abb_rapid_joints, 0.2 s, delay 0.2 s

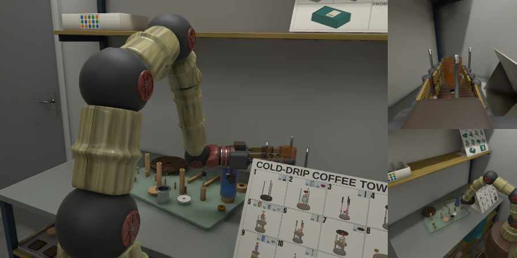R joints 8 18 43 93 -106 83 155, 577 -347 1043, 16 -99 0, -99 -16 1, 52. Torso joints 182. Base. Camera -361 -225 1397, 94 17 -28, 19 -98 2
MoveAbsJ [8.4,18.1,42.7,93.2,-106.1,82.5,155.0], vmax, fine, tool0;
g_MoveTo 52.1;
Set_torso [182.4];
Set_base [0.0,0.0,0.0];

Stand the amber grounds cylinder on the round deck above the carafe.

MoveAbsJ [8.5,18.4,42.8,93.0,-106.2,82.6,155.2], vmax, fine, tool0;
g_MoveTo 42.7;
Set_base [0.1,-0.1,0.0];
